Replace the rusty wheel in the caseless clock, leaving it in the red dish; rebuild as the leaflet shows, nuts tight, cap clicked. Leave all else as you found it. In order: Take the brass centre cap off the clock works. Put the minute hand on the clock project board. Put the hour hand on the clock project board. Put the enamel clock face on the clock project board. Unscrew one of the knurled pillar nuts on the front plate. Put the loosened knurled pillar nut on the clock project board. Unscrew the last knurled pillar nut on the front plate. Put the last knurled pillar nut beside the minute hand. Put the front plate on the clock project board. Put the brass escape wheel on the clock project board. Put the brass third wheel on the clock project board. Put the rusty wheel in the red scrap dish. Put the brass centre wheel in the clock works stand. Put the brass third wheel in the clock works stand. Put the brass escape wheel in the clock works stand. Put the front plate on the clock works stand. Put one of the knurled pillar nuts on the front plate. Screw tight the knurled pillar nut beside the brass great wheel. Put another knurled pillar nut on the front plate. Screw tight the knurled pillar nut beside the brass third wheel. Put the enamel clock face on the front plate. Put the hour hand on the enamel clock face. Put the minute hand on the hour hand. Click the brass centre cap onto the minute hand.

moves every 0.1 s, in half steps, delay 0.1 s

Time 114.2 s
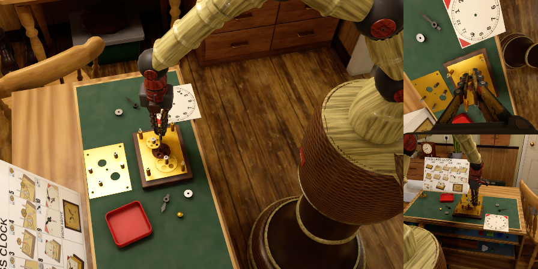C555 R470777445500600499600500493010e544631437

R420468531
R408490535
R414522533
R423546529
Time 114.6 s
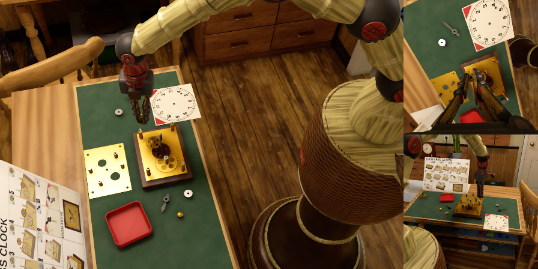C555 R454770451501600499600499493010e538637440

R434564527
R441572523
R456570517
R469558511
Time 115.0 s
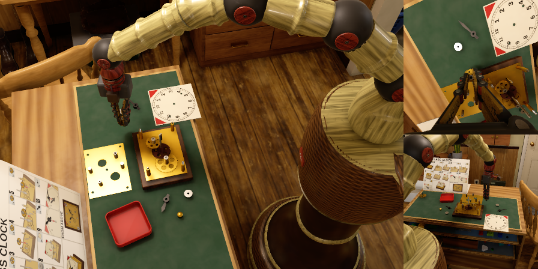C555 R439783457501600499600499493010e527656443

R484536505
R498520501502500503515
hold
hold
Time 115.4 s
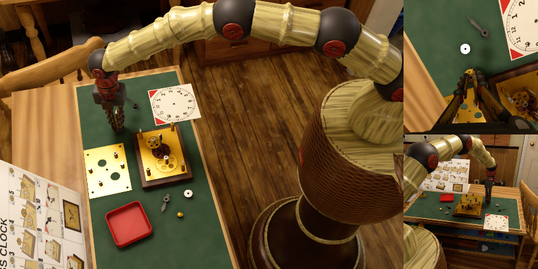C555 R434793459500600500600500493010e523666444

hold
R502498499
hold
hold
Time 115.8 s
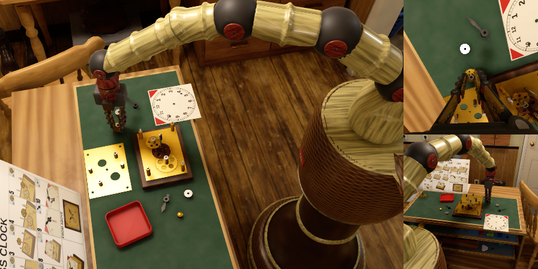C555 R434793458499600500600501493024e523666444

hold
hold
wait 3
R504496499
hold
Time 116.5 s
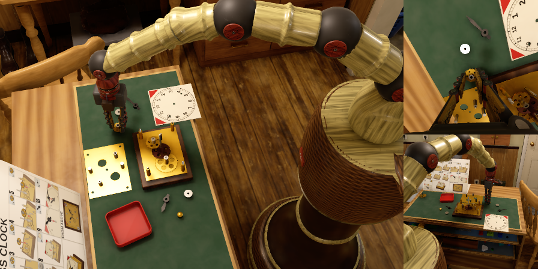C555 R434794458499600500600501493025e523666444

hold
hold
R506472498500498500500
R513446494500492500500
R531422482500476500500
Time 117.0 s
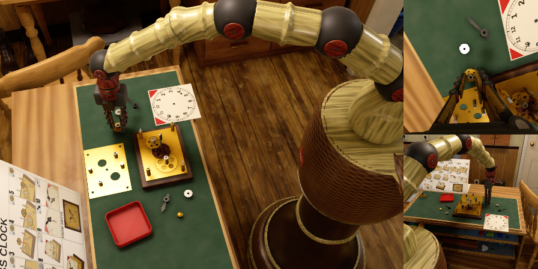C555 R435792458500600500600500493025e524665444

R553418467500458500500
R566418459500446500500
R577428454499444498500
R582438450499444498500
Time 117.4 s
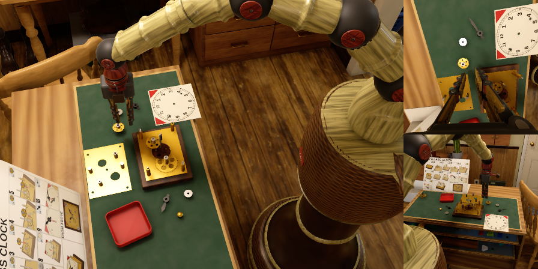C555 R444776453498600500598502520025e532646441

R581446449499444498500
R577466454501448497500
R566490461501458497500
R539528476499474498500
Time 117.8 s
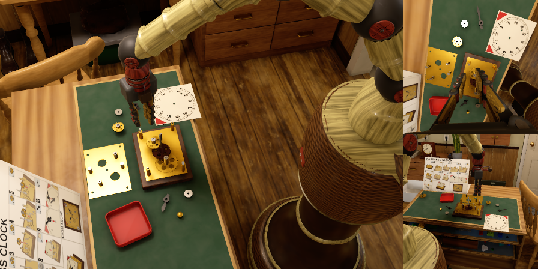C555 R460765442498600500583502556025e544629435

R514560493
R502570503
R501556504
R504528502
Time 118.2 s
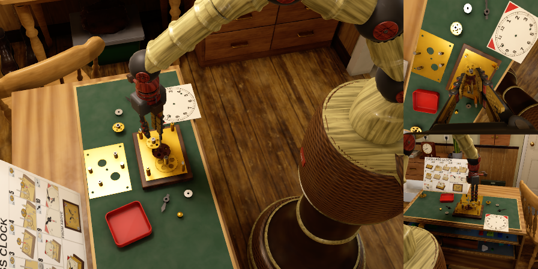C555 R465776439499600500575501566025e542633434

R507504500500500500500
hold
hold
R500518500
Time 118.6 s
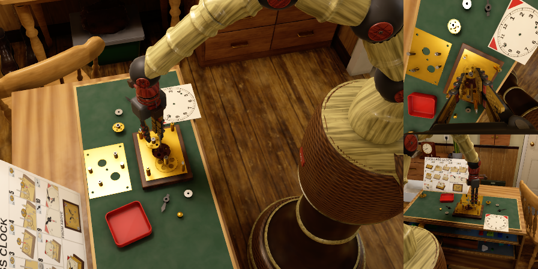C555 R465779439499600500575501566025e541635434

R500536500500500500475
R503538501
R501518502
R504506502
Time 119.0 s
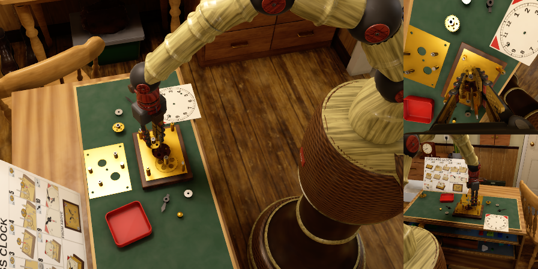C555 R465786439500600500575500566025e539639434

hold
hold
hold
hold
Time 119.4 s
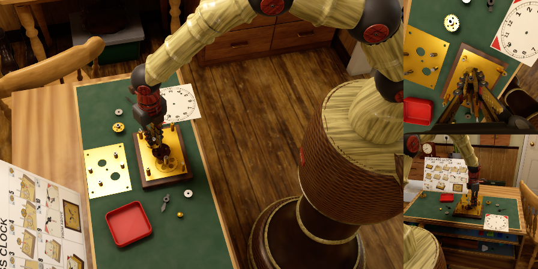C555 R465787439499600500576501566011e538639434

hold
R503484501
R503466501
R504444499
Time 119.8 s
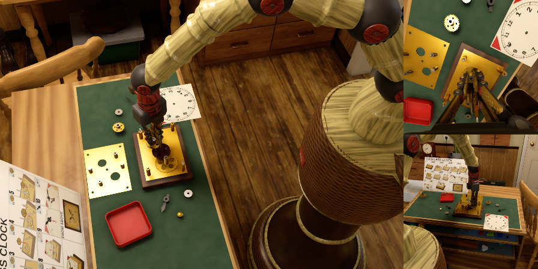C555 R465786439500600500576501566011e539639434

R504430499
R506416501
R502410503
R495422511
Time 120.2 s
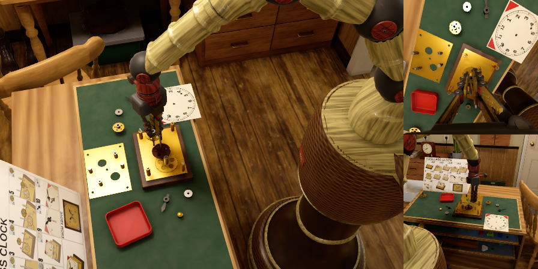C555 R466773439499600500576501566010e544630434

R488448522
R476494547
R464534569
R461564579
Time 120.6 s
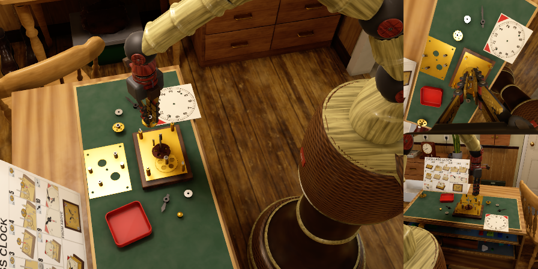C555 R463762444499600500576501566010e546627436

R460570577
R469580569
R474586558
R480582547
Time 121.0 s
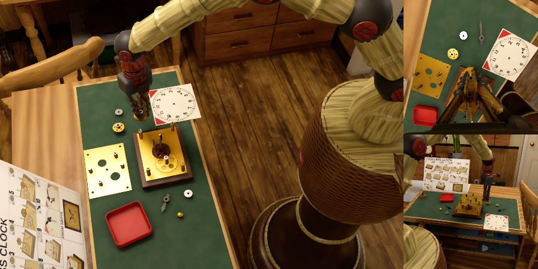C555 R454778460501600499576500565010e536642445

R485568532
R492544517
R498524504501500502515
R502506499
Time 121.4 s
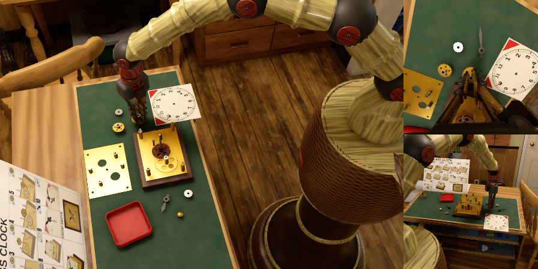C555 R450793467500600499576500565010e530655450

R505500497501500502500
hold
hold
hold
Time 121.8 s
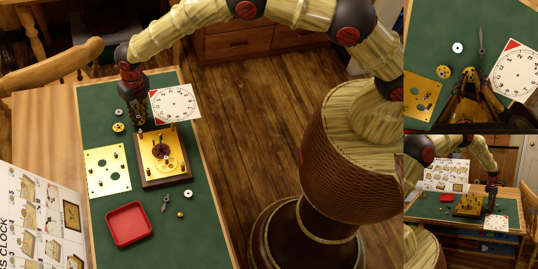C555 R451794467500600500576501565024e530656450

hold
R502496499
hold
hold
R503472498
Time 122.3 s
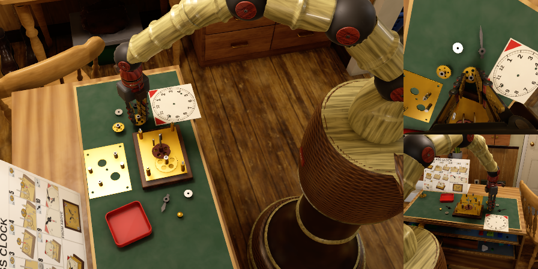C555 R450795467499600500576501565025e530656450

R506446491
R515420476
R530414459
R538414441
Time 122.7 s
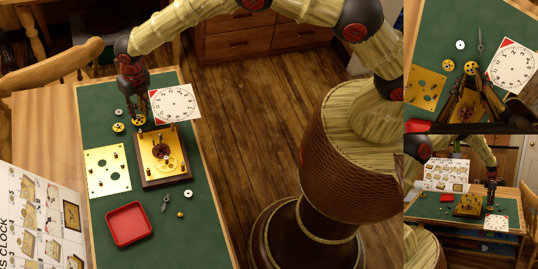C555 R452783464499600500576501566025e533648448

R545424430
R547432423
R550438419
R552452415
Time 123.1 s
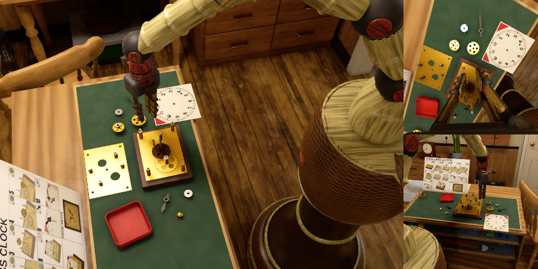C555 R461768450498600500576501566025e543632440

R552466415
R542486434
R529502457
R514506481
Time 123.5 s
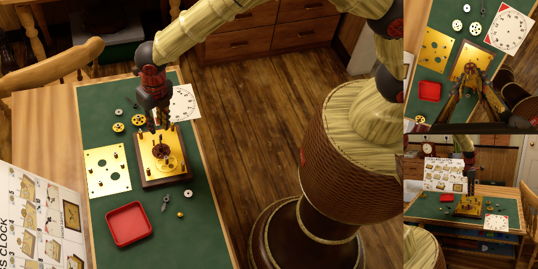C555 R471762434499600500576501565025e551623431

R505502497
hold
hold
hold
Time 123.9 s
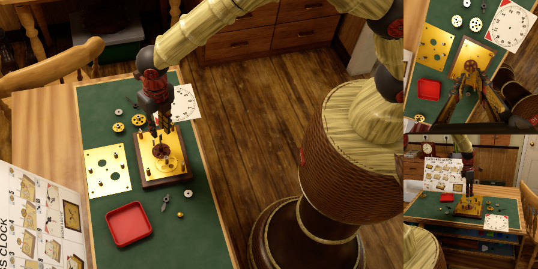C555 R471763432499600500576501565025e551623430

hold
R502516499
R500536500
R501550502
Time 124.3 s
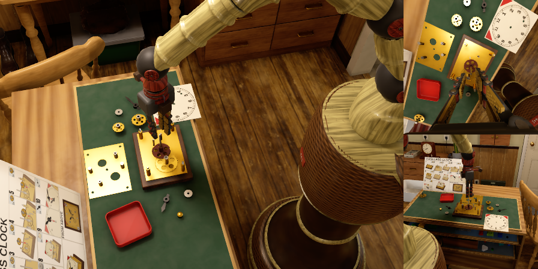C555 R472766432500600500576501565025e551623430

R501550502
R504552502
R504550502
R503550501
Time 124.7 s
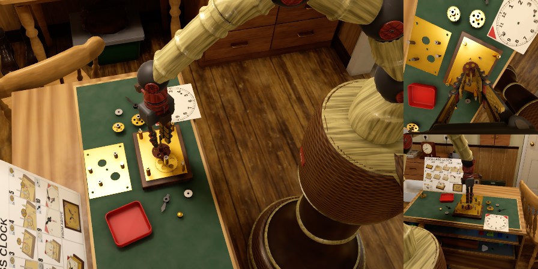C555 R471777432500600500576500565025e546630430

R503546501500500500475
R501532502
R501516502
hold
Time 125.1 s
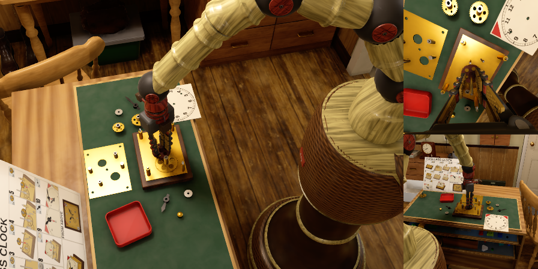C555 R471786432500600500576500565025e541636430

hold
hold
R503498501
Re488502501
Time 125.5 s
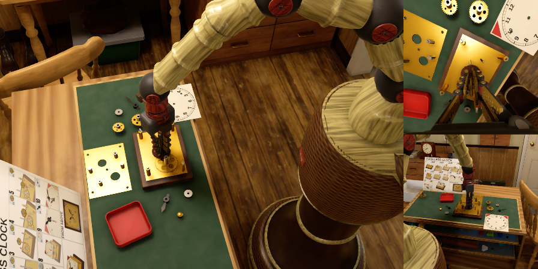C555 R471787432500600500576500565011e541637430

hold
hold
R503484501
R503470501
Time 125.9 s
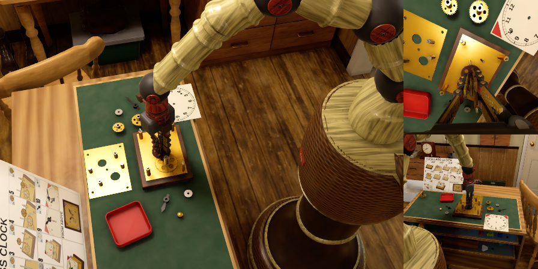C555 R471787432500600500576500565010e541636430

R503450501
R504436499
R504430499
R504430499500500500500
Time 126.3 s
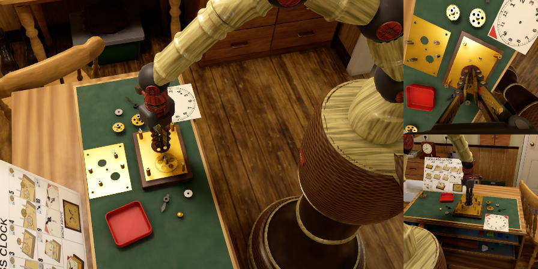C555 R471776432499600500576501565010e545631430

R504430499
R504432499
R504440499
R501454490
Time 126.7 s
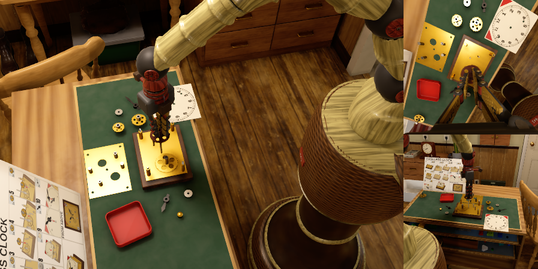C555 R471763432499600500576501565010e551623430

R481484443
R459512395
R455536381
R460544392
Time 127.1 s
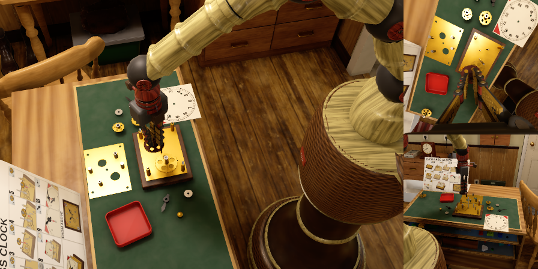C555 R466761418500600500576500566010e549623424

R469544406
R470542412
R470542412
R469542410
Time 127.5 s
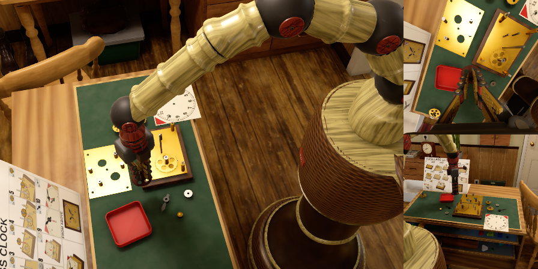C555 R459772397501600500576499566010e541634413

R468544408
R469544413
R475536433
R483526456
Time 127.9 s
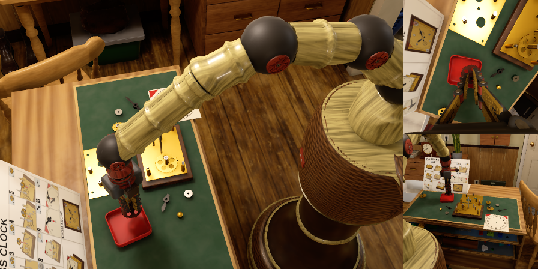C555 R452782377501600500576499566010e535647402

R494512480
hold
hold
hold
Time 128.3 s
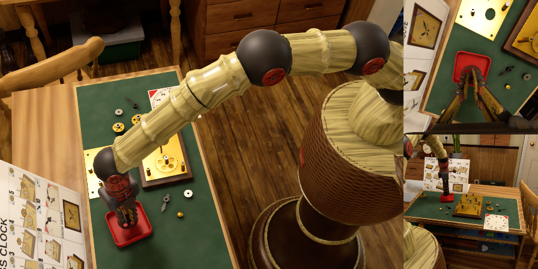C555 R450785373500600499576501566010e533652399

hold
hold
R499496503
hold
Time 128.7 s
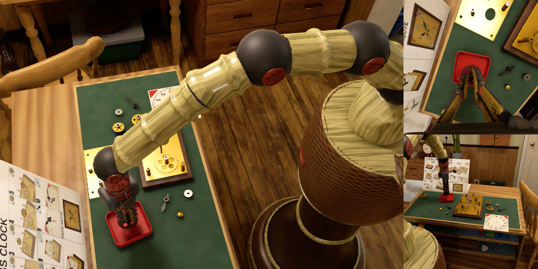C555 R450785373500600499576500565010e533652399

hold
hold
R503512505
R503526508
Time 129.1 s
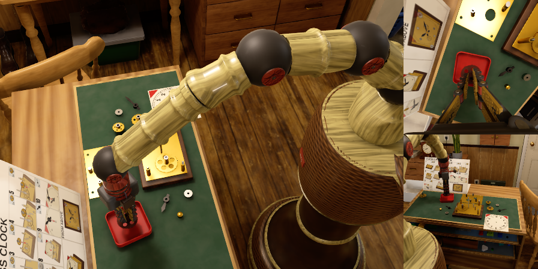C555 R450785373500600499576501565010e533652399

R502534506
R499528503
R503520501
R506512501501500502515
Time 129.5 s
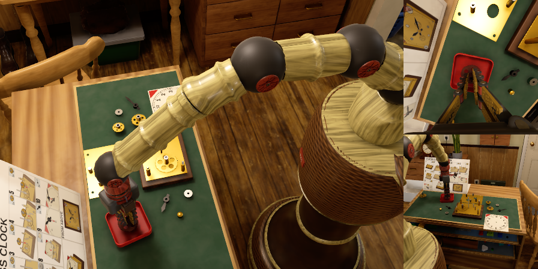C555 R450793374500600500576500565010e531656399

hold
hold
R502496503
hold
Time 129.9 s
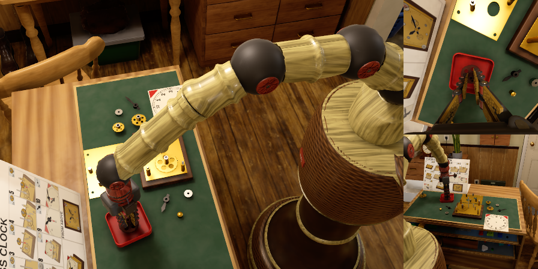C555 R450794374499600500576500565018e531657398

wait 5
R504496502
hold
R504494502
hold
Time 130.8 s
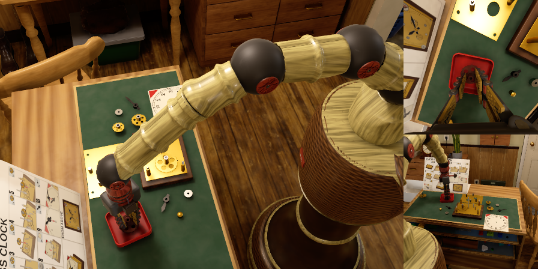C555 R450794374499600500576500565025e531657398

hold
R503478501
R504460492
R510456467
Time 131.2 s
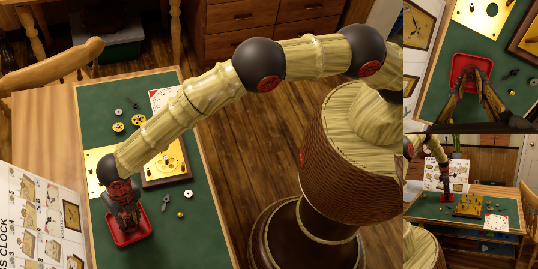C555 R450791374499600500576501565025e531656398

R519470442
R521482419
R520490407
R521494402
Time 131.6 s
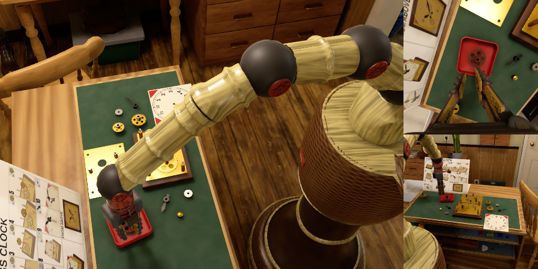C555 R454786360499600500576500565025e534653393

R524494402
R525494404
R525494404
R524494405
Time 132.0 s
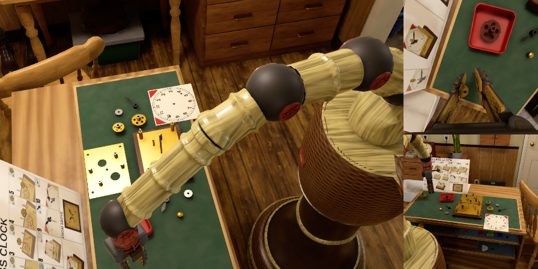C555 R458786338500600501576500565025e537656381

R523496411
R516502434
R511508462
R508508487
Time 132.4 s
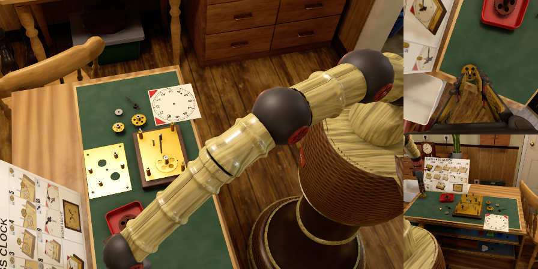C555 R462787321499600501576500565025e540661372

hold
R502494503
hold
R501500502
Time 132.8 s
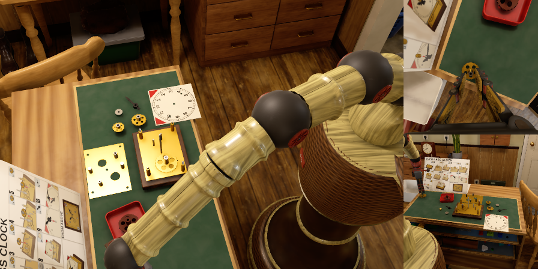C555 R462787320499600500576500565025e540663371

R501518502
R502534503500500500475
R503534505
R501520504
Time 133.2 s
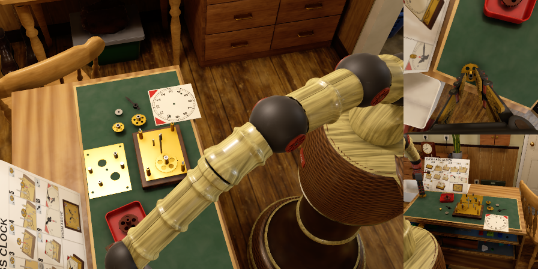C555 R462793320500600500576500566025e539666370

hold
R504498502
hold
hold
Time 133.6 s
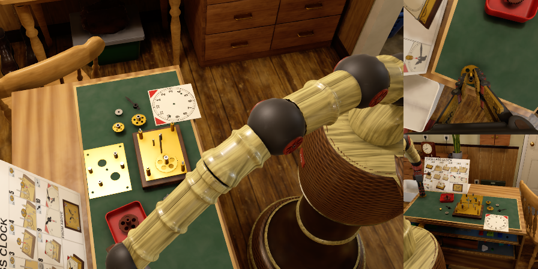C555 R462795321500600500576500565014e538668370

hold
hold
R503480512
R504464528
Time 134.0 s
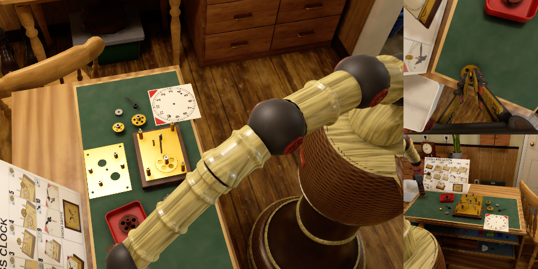C555 R462795321500600500576500565011e538668370

R506454560
R511458589
R512460602
R512462605
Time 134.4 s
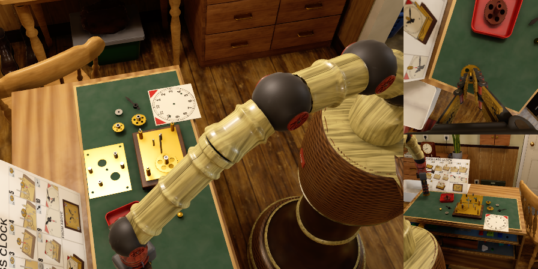C555 R463787334499600499576501565010e540657377

R511464603
R512464602
R512464602
R512464602
